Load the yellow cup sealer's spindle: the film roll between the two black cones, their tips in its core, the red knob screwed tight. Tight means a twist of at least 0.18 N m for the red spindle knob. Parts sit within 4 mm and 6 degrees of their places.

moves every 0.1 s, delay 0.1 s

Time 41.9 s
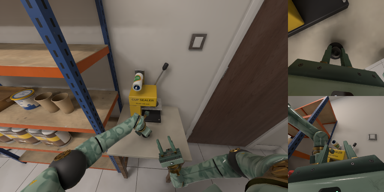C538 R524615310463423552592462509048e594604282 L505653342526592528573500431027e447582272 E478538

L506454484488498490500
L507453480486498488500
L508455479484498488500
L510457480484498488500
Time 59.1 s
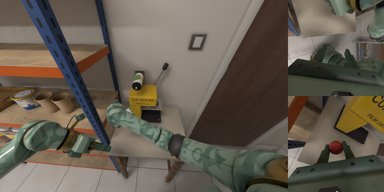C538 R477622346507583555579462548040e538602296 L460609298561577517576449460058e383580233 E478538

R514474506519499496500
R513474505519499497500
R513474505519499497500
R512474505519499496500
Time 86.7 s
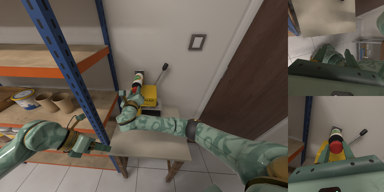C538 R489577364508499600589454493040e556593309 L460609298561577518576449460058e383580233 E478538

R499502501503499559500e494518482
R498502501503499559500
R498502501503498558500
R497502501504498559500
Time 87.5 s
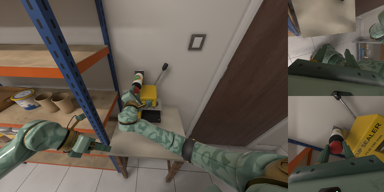C538 R491577365509499600549587496040e550607294 L460609298561577518576449460058e382580233 E478538

R495501501501498520500
R495501502501498520500
R495500502501498522500
R495500502502498535500e493505490
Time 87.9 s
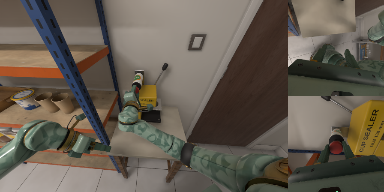C538 R491578365509499600523597499040e548609291 L460609298561577518576449460058e382580233 E478538

R495500502503498550500e490507485
R495499502504498558500e487508481
R495499502504498559500e485507479
R495498502504498559500e484506479
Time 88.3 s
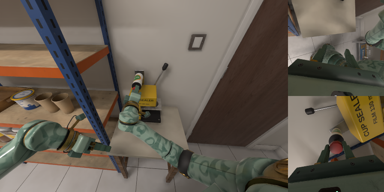C538 R491578365509500600456590504040e544612284 L460609298561577517576449460058e382580233 E478538

R495498502504498555500e485504481
R496497502503498536500
hold
hold
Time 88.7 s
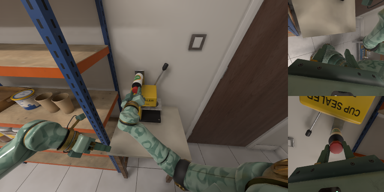C538 R491579365509500600412548508040e539614276 L460609298561577518576449460058e383580233 E478538

R496497502501498501500
hold
hold
R499500500500500500500
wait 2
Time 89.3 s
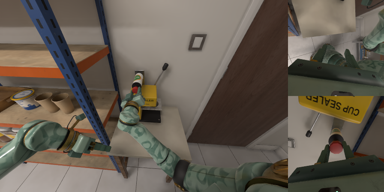C538 R491579365509500600412547508040e539614275 L460609298561577517576449460058e383580233 E478538

hold
R500500500
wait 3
R499499500500499496514
R498498501499498477500
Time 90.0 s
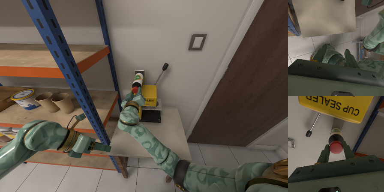C538 R491579365509500600412547508042e539614276 L460609298561577517576449460058e383580233 E478538

R497497501498499456500
R498498501497500445500e514493523
R500499500496501443500
R501499499496501442500
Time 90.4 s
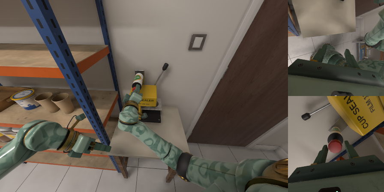C538 R490578365507499600456590504054e543612282 L460609298561577517576449460058e383580233 E478538

R500499499496500442500e514490523
R500499500496500442500
R501500500496501442500
R500500499497501443500e511486522
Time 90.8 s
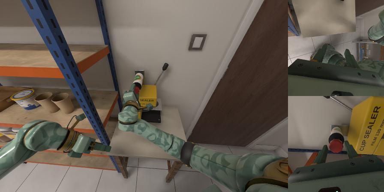C538 R490578365507500600536593498054e549608291 L460609298561577517576449460058e383580233 E478538

R500499499496500442500
R500499500496500442500
R500499499496500443500
R500499499496501443500
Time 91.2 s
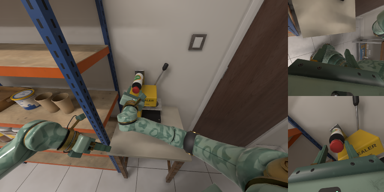C538 R489578365507499600593535493054e553602300 L460609298561577517576449460058e383580233 E478538

R500499499496501443500e506481520
R500500500495500443500
R501500500495500442500
R501499499496500442500
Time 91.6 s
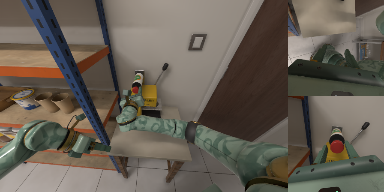C538 R489578364507500600589454493054e556595307 L460609298561577517576449460058e383580233 E478538

R500499499496500443500
R500499500495501443500
R500499500495501443500
R500499499495500442500e500476515
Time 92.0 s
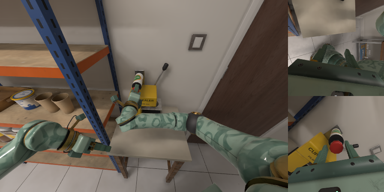C538 R489578364508499600526403497054e557587314 L460609298561577517576449460058e383580233 E478538

R500499499496500447500
R500499499497500465500
R500500500499500490481
R500500500501500521500
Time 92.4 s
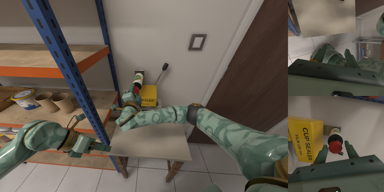C538 R489578364507499600465406502049e557579319 L460609298561577517576449460058e383580233 E478538

R500498500504500546500
R500498500505500557500
R501499500505500559500
R501500500504500558500
